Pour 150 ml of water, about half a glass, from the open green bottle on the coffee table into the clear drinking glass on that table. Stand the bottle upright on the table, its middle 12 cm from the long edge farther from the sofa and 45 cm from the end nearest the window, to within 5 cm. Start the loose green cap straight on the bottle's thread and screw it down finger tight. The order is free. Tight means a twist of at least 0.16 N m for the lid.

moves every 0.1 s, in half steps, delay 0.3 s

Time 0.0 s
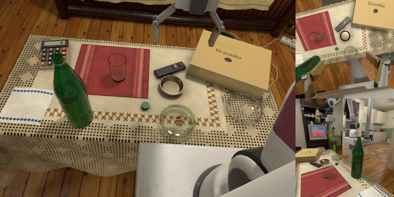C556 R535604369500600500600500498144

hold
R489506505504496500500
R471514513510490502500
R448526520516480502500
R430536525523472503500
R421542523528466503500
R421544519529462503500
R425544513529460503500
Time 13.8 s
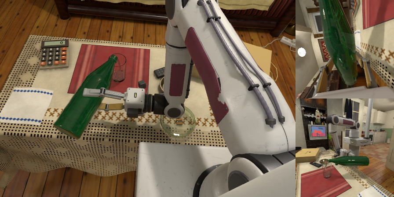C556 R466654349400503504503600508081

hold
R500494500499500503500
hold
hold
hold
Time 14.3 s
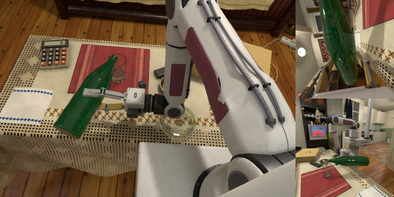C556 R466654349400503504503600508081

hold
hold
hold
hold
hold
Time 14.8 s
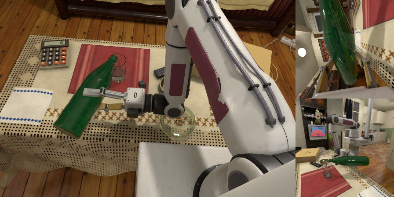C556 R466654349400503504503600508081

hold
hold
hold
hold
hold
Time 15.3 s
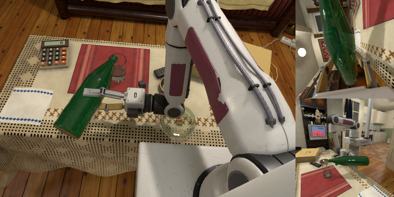C556 R466654349400503504503600508081

hold
hold
hold
hold
hold
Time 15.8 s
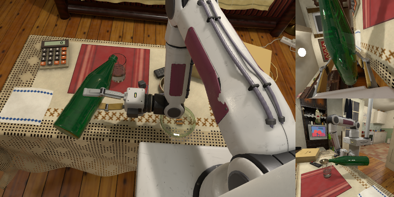C556 R466654349400503504503600508081

hold
hold
hold
hold
hold
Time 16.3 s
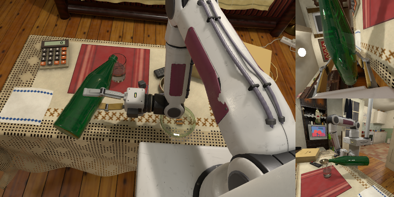C556 R466654349400503504503600508081

hold
hold
hold
hold
hold
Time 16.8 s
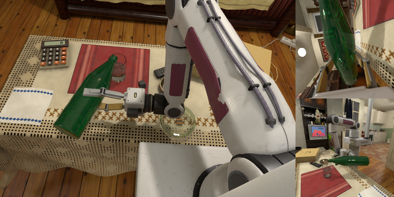C556 R466654349400503504503600508081

hold
hold
hold
R503512501510500498500
R503524501519500494500
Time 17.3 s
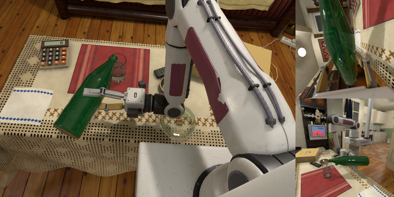C556 R466654349400503504503600508081

R504514505530500489500
R503490507536500487500
R505466511541500485500
R506456513541500485500
R506452515542500486500
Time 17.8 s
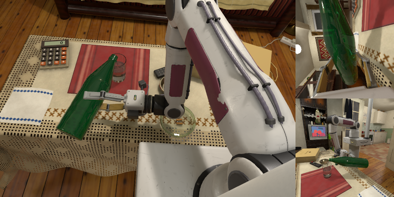C556 R466657349400506504507598517080

R507454517540500487500
R507458517540500487500
R507462512539498485500
R510466509538496486500
R512468508538494488500
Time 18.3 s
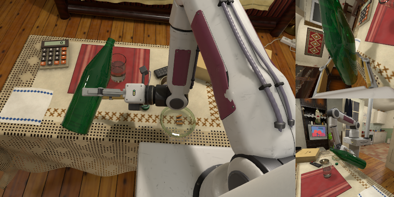C556 R468649352402518508520585548080

R517470508538492488500
R518472507538492488500
R520474507537490489500
R522478506535490491500
R525482507535488491500
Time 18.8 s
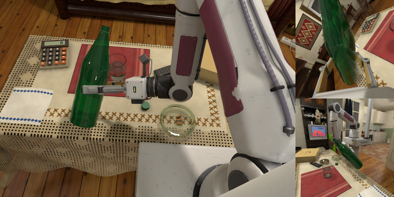C556 R470644354404526511526567569080

R527486506535488491500
R528490505535486491500
R530492504534486494500
R531496506533486495500
R531502506533488495500
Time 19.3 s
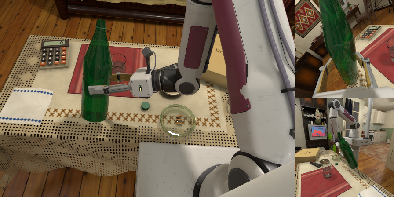C556 R475640356406532512525541588080

R530508504531488496500
R528512505530490498500
R528518505527492497500
R526522504525494498500
R524522505521496498500
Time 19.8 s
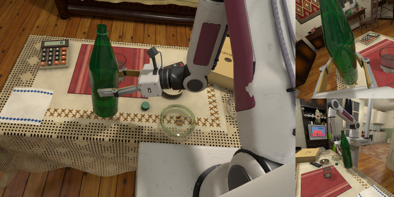C556 R481641357407534511518518597080

R517518504517498499500
R510510502511498500500
R505504502
hold
hold
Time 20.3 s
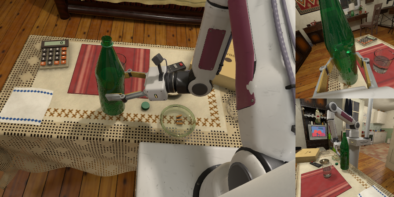C556 R485645358407534512514503599080

hold
hold
hold
hold
R501508497
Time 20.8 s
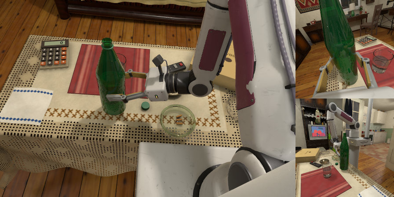C556 R486646358407534513514500599080

R502520499
R500526500
R500522500
R500516500
R502512499
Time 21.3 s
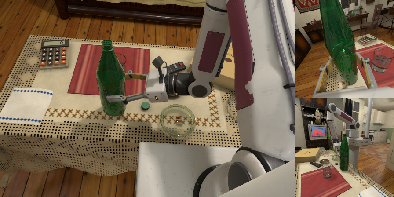C556 R486648358407534513514500599080

hold
hold
hold
R500506500499500498526
hold
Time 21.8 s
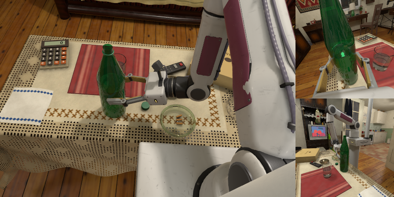C556 R486651358407534513514500599080

hold
hold
hold
hold
hold
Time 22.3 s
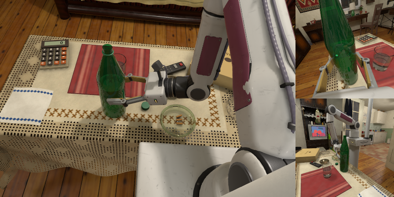C556 R486652358407534513514500599086

hold
R517498499499504494500
R536498498500508485500
R553498497502510473500
R558500499502512464500
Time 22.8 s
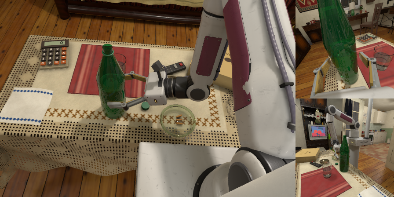C556 R486652358407534513514500599106

R557500502506510458500
R552500504509508455500
R545500505513504453500
R538502508514502452500
R534502507515500454500
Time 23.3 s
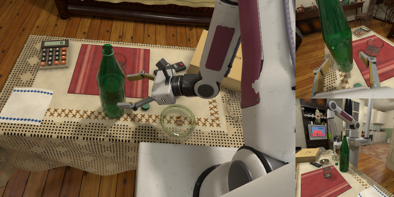C556 R496652358417552520520495598106

R530504509515496454500
R527504508515494454500
R525506509515492454500
R524506509513490455500
R521506508511486454500
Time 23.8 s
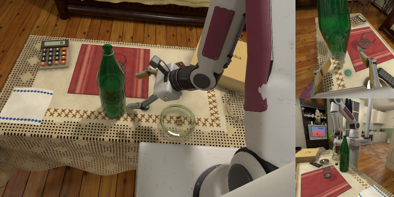C556 R503652359435571527517480596106

R519508509509484455500
R517510510509482455500
R517512510505480456500
R515514511502478458500
R514516507498476460500
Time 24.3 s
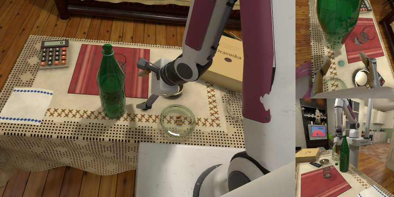C556 R508654362460587530499467594106

R513520505494474461500
R510522502490470465500
R508526503487466469500
R507526501484464472500
R507528501483462477500
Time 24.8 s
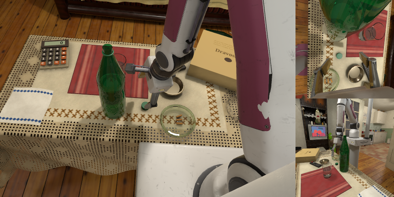C556 R511657363482595525474471592106

R506528499483460481500
R506528498482460484500
R503526497482462488500
R503522497483464492500
R503520497487468495500
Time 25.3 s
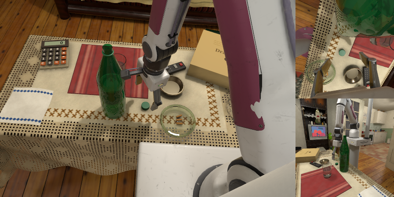C556 R513663363495599512446487583106

R503516497491474495500
R501510497494482496500
R499506498
hold
hold
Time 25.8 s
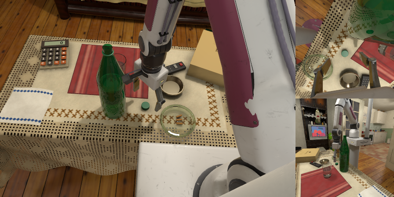C556 R513667362499600501428499569106

hold
R500520500500500500460
R499538503500500500460
R499554503500500500460
R497554503500500500460
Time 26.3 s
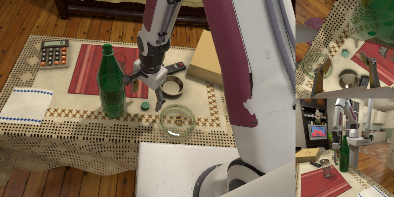C556 R513668362500600500426500567106

R498546501500500500466
R498536501
R500522500
hold
hold
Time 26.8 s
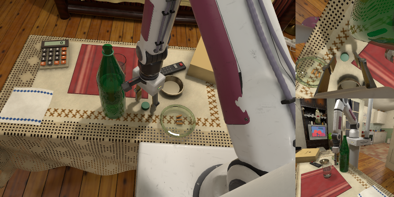C556 R513677363500600499426501567065

hold
hold
hold
R500500500500500500460
R500500500500500500460
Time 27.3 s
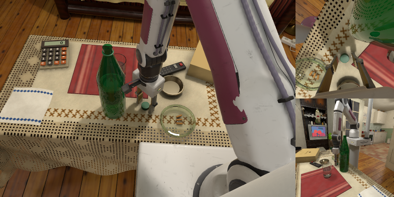C556 R513679363500600500426500567052

R500500500500500500460
hold
R500500500500500500466
hold
hold
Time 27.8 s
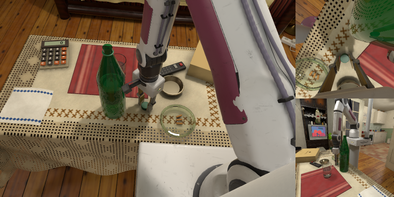C556 R513679363500600500426500567031

hold
R502474499500498500500
R504446498497494499500
R504408498497488499500
R503382497495484498500
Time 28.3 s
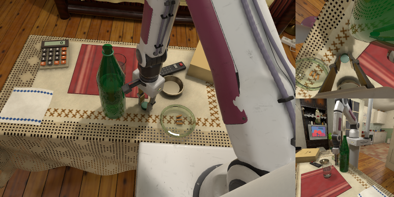C556 R513679363500600500426500567031

R500364496495478498500
R497356493495476498500
R493354490496472500500
R488354488498470501500
R483356486498466501500
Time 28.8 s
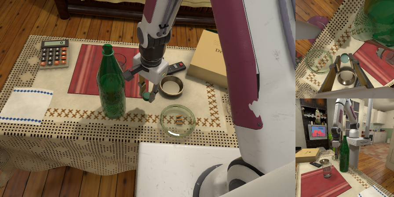C556 R513659362501600498420502560031

R478356483501462502500
R472358481501458502500
R467362479503454503500
R461372480503450503500
R456382479503450503500
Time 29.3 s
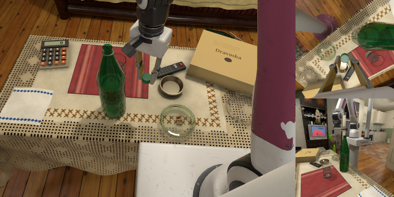C556 R511629360501600498408502540031

R454398478503450501500
R450410480503450501500
R447428479501448502500
R446442482501448502500
R443460483498450501500
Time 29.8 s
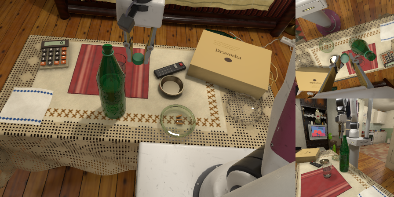C556 R502604355500600501400500506031

R444476485497454499500
R450490489497462499500
R461500491497470499500
R476504495
hold
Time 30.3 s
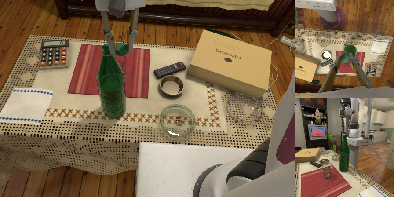C556 R491594352500600501404500471031

hold
hold
hold
R489502515
R478504531
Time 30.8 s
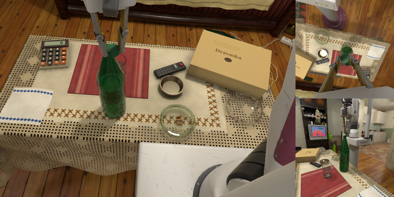C556 R487594351500600500408500462031

R470508541503500501500
R470510541
R478514531
R488516518500500500500
R496518506
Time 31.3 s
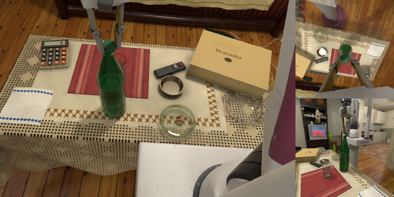C556 R484595355500600500408500462031

R498516501
R500518500
R500522500
hold
hold
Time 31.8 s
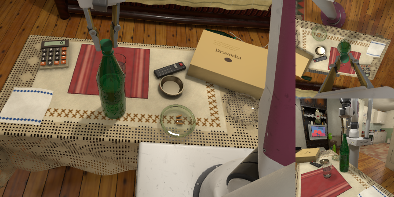C556 R482597358500600501408500462031

hold
R501506497
R502490495501500502500
R512482482
R522476469
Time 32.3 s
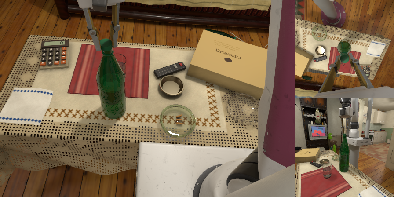C556 R482597358500600501408500462031

R530482459
R530492459497500497500
R522498471
hold
R504500494
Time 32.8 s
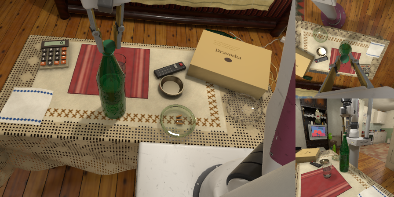C556 R484595354499600502408500462031

hold
hold
hold
R491502515501500502500
R482504529
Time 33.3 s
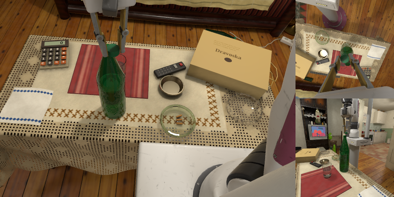C556 R487594351500600500408500462031

R476508541
R476510541
R482514529
R490516517
R496518506
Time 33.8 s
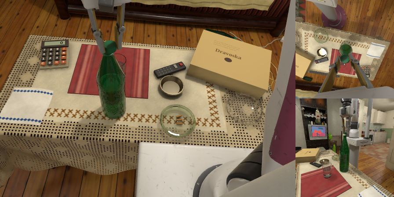C556 R485595355500600500408500462031

R499516503
R500516500
R500520500
R502522499
hold
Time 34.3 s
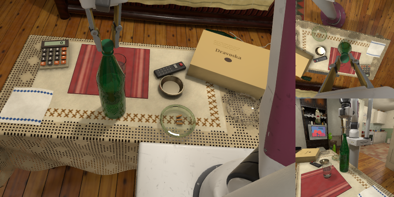C556 R483597358499600501408499462031

hold
R501520497498502496500
hold
hold
hold
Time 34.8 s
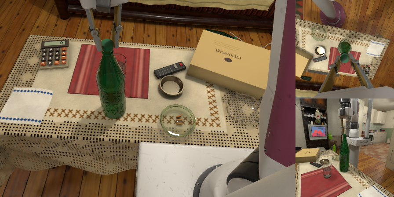C556 R483598358498600501408499462031

R504504498499500498500
R505490496502500499500
R511480485
R518476471500498500500
R524480459
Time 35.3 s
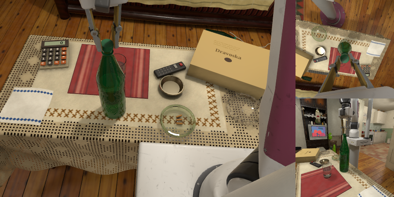C556 R483598358499600501407499462031

R524490459497498499500
R518496471497500497500
hold
R504500494
hold
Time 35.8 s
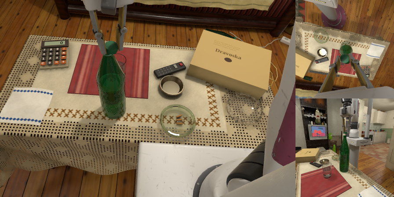C556 R486594353499600501408500461031

hold
hold
R489502515501500502500
R480504530
R474508541
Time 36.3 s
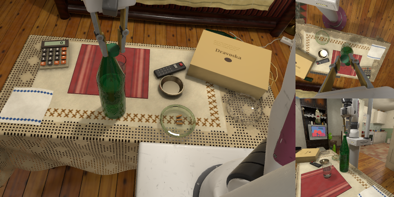C556 R487594351500600500408500462031

R476512541503500501500
R483516531
R490516517500500500500
R497518508
R499516503
